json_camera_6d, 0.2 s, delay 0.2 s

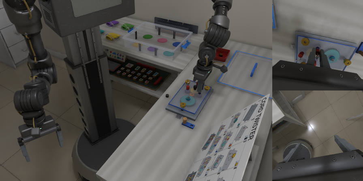R -333 219 841, 8 90 42, -81 30 -50, 110. L 312 -10 1118, 4 76 64, -57 55 -62, 14. Base. Camera 789, -4 -77 -64
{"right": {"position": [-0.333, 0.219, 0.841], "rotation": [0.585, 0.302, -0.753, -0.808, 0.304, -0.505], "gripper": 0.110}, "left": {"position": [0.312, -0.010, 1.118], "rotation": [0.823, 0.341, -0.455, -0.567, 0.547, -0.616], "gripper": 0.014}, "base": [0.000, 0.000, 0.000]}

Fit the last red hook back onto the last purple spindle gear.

{"right": {"position": [-0.333, 0.219, 0.841], "rotation": [0.584, 0.302, -0.753, -0.808, 0.305, -0.504], "gripper": 0.110}, "left": {"position": [0.312, -0.002, 1.125], "rotation": [0.823, 0.341, -0.455, -0.567, 0.547, -0.616], "gripper": 0.000}, "base": [0.000, 0.000, 0.000]}
